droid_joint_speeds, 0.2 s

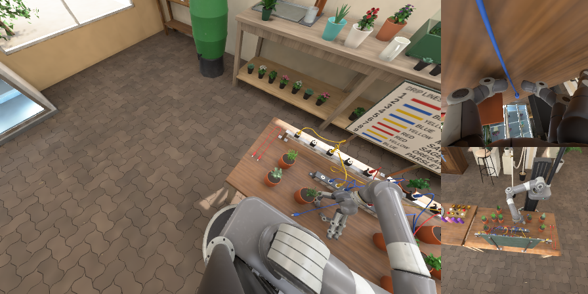R joints 89 105 81 107 149 -131 36, 364 -179 14, -44 33 -83, -78 -60 17, 24, tips 0 -24 158, 30 125 157, 0 23 160, -30 125 157. Torso joints 747. Base. Head 35 61. Camera -6 194 858, 40 28 -87, 57 -82 0

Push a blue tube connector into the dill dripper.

[0.07, 0.02, -0.04, -0.02, -0.03, 0.00, -0.06, 0.85, 0.000, 0.000, 0.000, 0.000, 0.000, 0.000, 0.000, 0.000, 0.000, 0.000, 0.000, 0.000, 0.000, 0.000, 0.000, 0.00, 0.00, 0.00]
